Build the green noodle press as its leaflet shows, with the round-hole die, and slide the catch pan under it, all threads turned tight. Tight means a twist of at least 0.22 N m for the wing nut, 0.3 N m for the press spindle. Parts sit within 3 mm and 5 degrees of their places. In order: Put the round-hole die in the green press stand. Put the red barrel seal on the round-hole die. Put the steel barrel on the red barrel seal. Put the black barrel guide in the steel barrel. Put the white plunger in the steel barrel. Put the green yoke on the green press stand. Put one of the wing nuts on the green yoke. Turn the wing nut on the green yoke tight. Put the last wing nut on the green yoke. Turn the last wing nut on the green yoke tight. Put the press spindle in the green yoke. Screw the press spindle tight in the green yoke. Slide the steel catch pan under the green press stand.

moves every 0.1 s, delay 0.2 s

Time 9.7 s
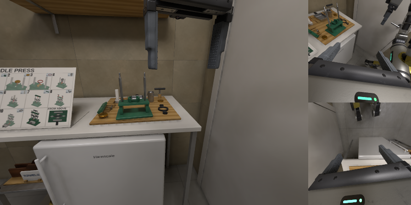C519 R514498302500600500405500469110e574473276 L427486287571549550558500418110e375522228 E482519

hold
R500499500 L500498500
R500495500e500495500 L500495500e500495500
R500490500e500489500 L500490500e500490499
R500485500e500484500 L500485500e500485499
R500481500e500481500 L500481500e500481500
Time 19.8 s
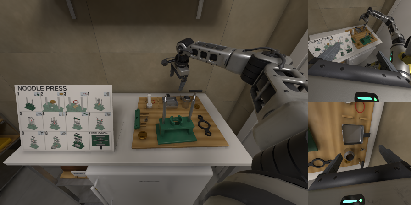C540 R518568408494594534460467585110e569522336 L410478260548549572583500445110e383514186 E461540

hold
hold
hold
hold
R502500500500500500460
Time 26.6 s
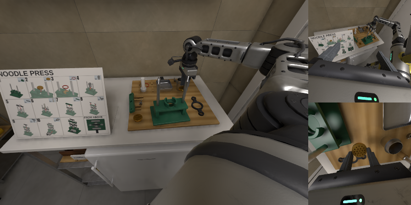C543 R535586378501600500487500599035e585528329 L408476255544549575586500449110e386513180 E458543

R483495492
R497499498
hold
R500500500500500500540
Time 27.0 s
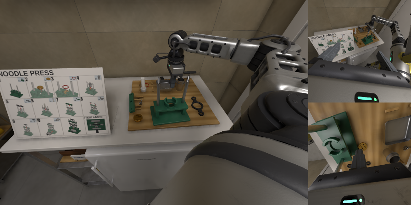C543 R523582373500600501488499599000e582528331 L408476255544549575586500449110e386513180 E458543

R500500500500500500540
R500500500500500500540
R500500500500500500540
R500500500500500500531
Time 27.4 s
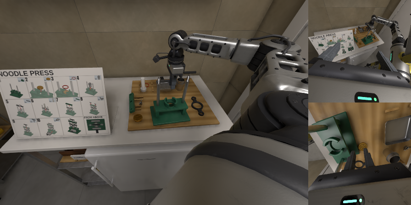C543 R523582373500600501488499599049e582528331 L408476255544549575586500449110e386513180 E458543

hold
hold
hold
R509492503500497500486
R519484506500493500500
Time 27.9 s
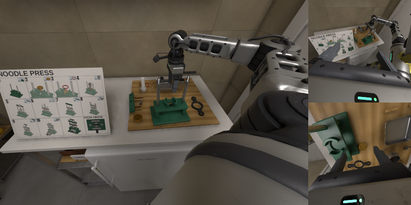C543 R523582373500600501488499599080e582528331 L408476255544549575586500449110e386513180 E458543

R531483510500487500500
R540488514500481500500
R543491515500477500500
R542493514500475499500
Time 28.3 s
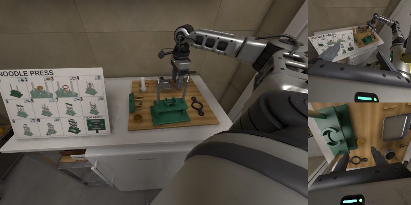C543 R532576376500600501474499596066e587527327 L408476255544549575586500449110e386513180 E458543

R541494513500474499500
R542496514499476500500
R540499513499481500500
R535502512500486499500
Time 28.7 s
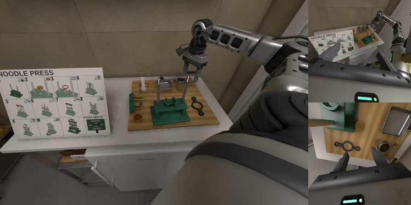C543 R550573382500600500441500581066e592527323 L408476255544549575586500449110e386513180 E458543

R524508508501491499500
R512513504500495500500
R504510501500498500500
hold
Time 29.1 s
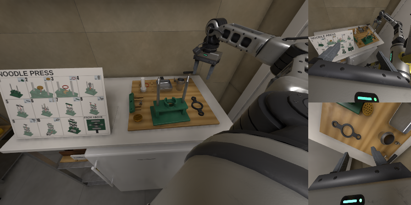C543 R563575386500600500427500568066e593528321 L408476255544549575586500449110e386513180 E458543

hold
hold
B500500503
B500500511
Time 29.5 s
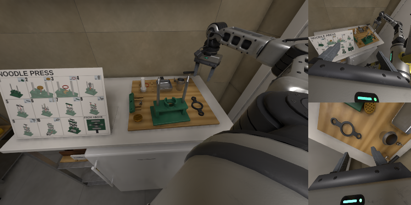C543 R564577386500600500426500568066e594528321 L408476255544549575586500449110e386513180 E458543

R500500500 B500500524
R499500500 B500500537
L499500499 B500500548
R499500500 B501500557
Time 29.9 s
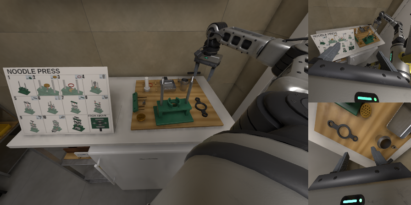C543 R564577386500600500426500568066e593528321 L408476255544549575586500449110e386513180 E458543

R499500500 L500500499 B501500565
B500500572
R499499500 B500500576
L500500499 B500500577
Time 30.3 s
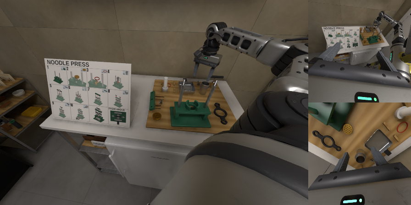C543 R563577387500600500426500568066e593528321 L408476255544549575586500449110e386513180 E458543

B501500577
B501500575
B501500570
B500500563
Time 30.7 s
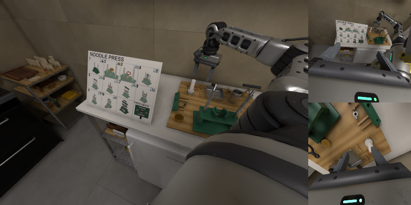C543 R563577387500600500426500568066e593528321 L408476255544549575586500449110e386513180 E458543

B500500555
B500500545
R501501500 B500500533
B500500521
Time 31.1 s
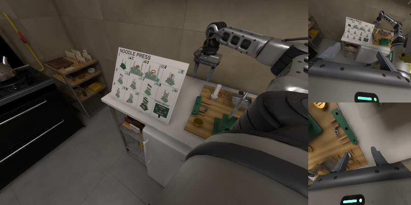C543 R563577387500600500426500568066e593528322 L408476255544549575586500449110e386513180 E458543

R502500500 L501500501
R502500500 B494500501
B484500497
B471500496
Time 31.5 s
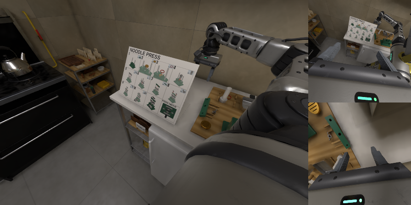C543 R564577386500600500426500568066e594528321 L408477255544549575586500449110e386513179 E458543

B460500495
B451500495
B444501494
B438501493
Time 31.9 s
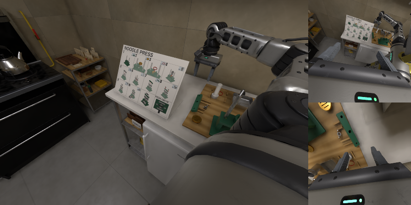C543 R564577386500600500426500568066e594528321 L408477255544549575586500449110e386513180 E458543

B434501492
B433500491
B435500492
B438500492
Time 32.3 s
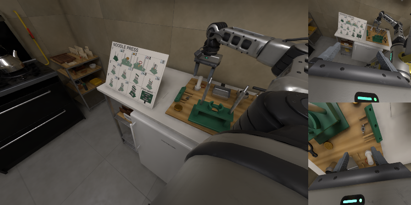C543 R564577387500600500426500568066e593528321 L408476255544549575586500449110e386513180 E458543

L499500501 B443501493
B451501494
B460500495
B471500496
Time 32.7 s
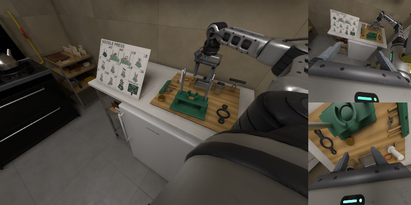C543 R564577387500600500426500568066e593528322 L408476255544549575586500450110e385513180 E458543

B482500498
hold
hold
hold
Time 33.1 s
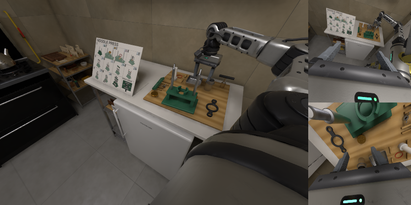C543 R564577387500600500426500568066e593528322 L408476255544549575586500450110e386513180 E458543

R500500500
hold
hold
hold
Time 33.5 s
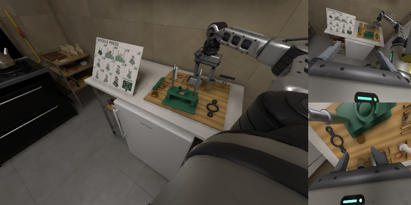C543 R564577387500600500426500568066e593528321 L408476255544549575586500449110e386513180 E458543

R499510501
R498520502
R498532503
R498540503
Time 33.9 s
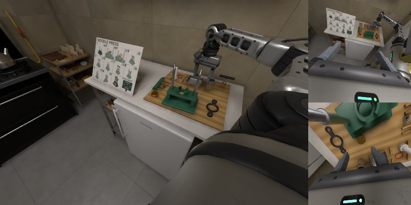C543 R563581387500600500426500568066e593528321 L408476255544549575586500449110e386513180 E458543

R498541502
R498535501500499500500
R499527500
R500521500
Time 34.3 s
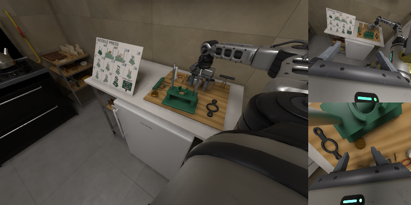C543 R562597388500600500426500567066e591529323 L408476255544549575586500449110e386513180 E458543

R500511500
R500504500
hold
hold
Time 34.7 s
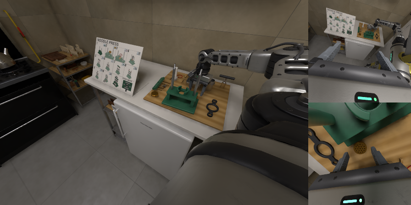C543 R562603388500600500426500567066e591530324 L408476255544549575586500449110e386513180 E458543

R500509501
R500518502500501500500
R500521502
R500517501
R501510500
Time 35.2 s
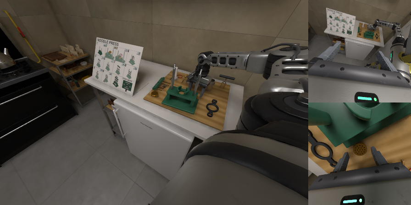C543 R563608388500600500426500568066e589531326 L408476255544549575586500449110e386513180 E458543

R500503500
hold
hold
hold
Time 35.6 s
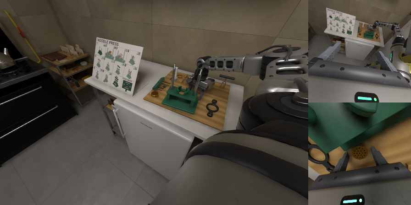C543 R563611388500600500427500568066e588531326 L408476255544549575586500449110e386513180 E458543

hold
R499500500
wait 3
R500500501500500501460
R500500501500500501460
R500500500500500500460
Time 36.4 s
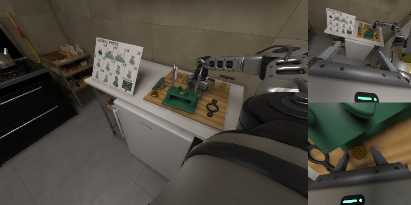C543 R562611389500600500427500568049e588531326 L408476255544549575586500449110e386513180 E458543

R500500500500500500490
R499492500500502500490
R497479502500506500490
R492467504500513500500
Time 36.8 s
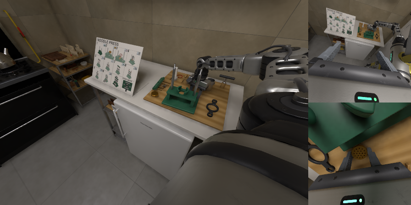C543 R562610389500600500427500569045e588531326 L408476255544549575586500449110e386513180 E458543

R486461506500520500500
R484462507500525500500
R484468507500527500500
R485473505500528500500
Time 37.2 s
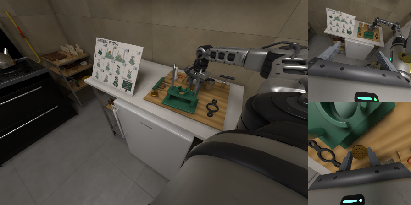C543 R557595391499600500448499586045e588530326 L408476255544549575586500449110e386513180 E458543

R485476502499528500500
R484478498500528500500
R483480493500528499500
R482484486500527500500
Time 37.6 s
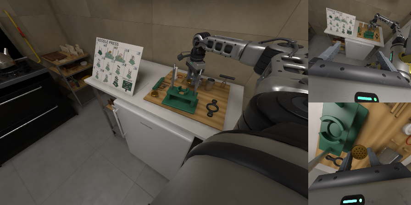C543 R551584392499600500487500599045e585529328 L408476255544549575586500449110e386513180 E458543

R481489479500527500500
R482496472500526500500
R482501468499523500500
R486507472499518500500
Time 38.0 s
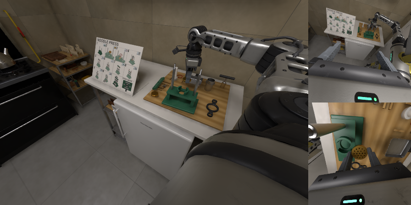C543 R543580383500600501526499596045e588528327 L408476255544549575586500449110e386513180 E458543

R491513482499512500500
R496513492500506501500
R498507497500502501500
hold
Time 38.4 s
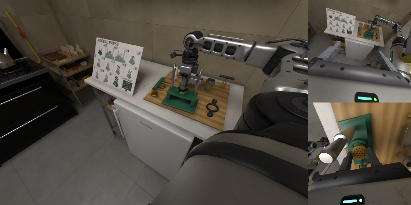C543 R538584375500600500544500590045e590528325 L408476255544549575586500449110e386513180 E458543

hold
hold
R501501501
R501503501
R500505501
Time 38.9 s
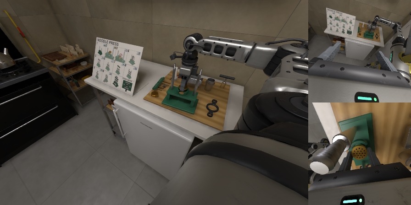C543 R538584375500600500545500589045e590528324 L408476255544549575586500449110e386513180 E458543

R500505500
R500505500
R500506500
R500506500
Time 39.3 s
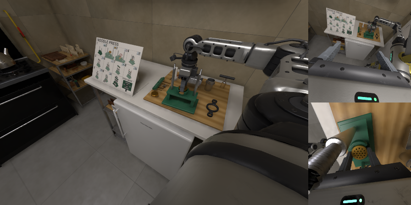C543 R539587375500600500545500589045e590529325 L408476255544549575586500449110e386513180 E458543

R500505500
R500505500
R500506500
R500506500
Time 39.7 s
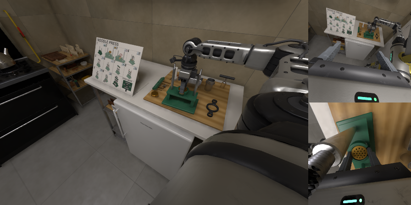C543 R538589375500600500545500589045e590529325 L408476255544549575586500449110e386513180 E458543

R500505500
R500504500
hold
hold
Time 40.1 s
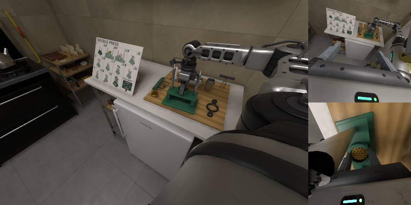C543 R538591375500600500545500589045e590529325 L408476255544549575586500449110e386513180 E458543

hold
R500500500500500500521
hold
hold
hold
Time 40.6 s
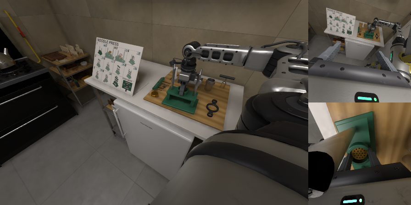C543 R539592375500600500545500590064e590529325 L408476255544549575586500449110e386513180 E458543

R501492501
R502478504
R508474515500498500500
R517482532500496500500
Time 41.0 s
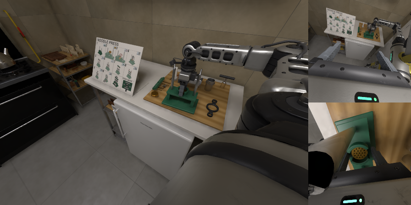C543 R539589375500600500545500590066e590529325 L408476255544549575586500449110e386513180 E458543

R528490537500494499500
R539493530500492499500
R546493514500490500500
R550493496500490500500
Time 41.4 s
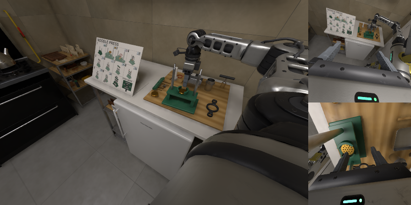C543 R550582389500600500537500593066e587529327 L408476255544549575586500449110e386513180 E458543

R548494485501491500500
R543496481501493500500
R534500483500496500500
R524505488499498499500
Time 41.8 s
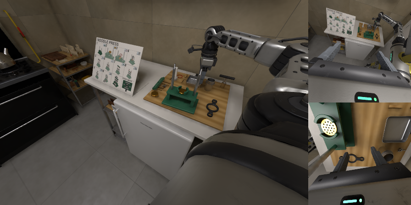C543 R568579386500600500525500597066e597527318 L408476255544549575586500449110e386513180 E458543

R514507493500498499500e508502491
R506505497500499500500
hold
R500500500
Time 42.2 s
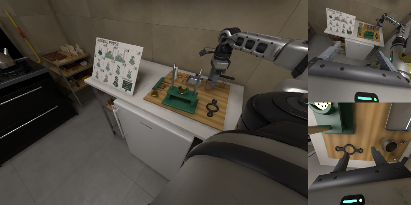C543 R577581381500600500521500598066e600526313 L408476255544549575586500449110e386513180 E458543

hold
B504500498
B515500493
B530500486
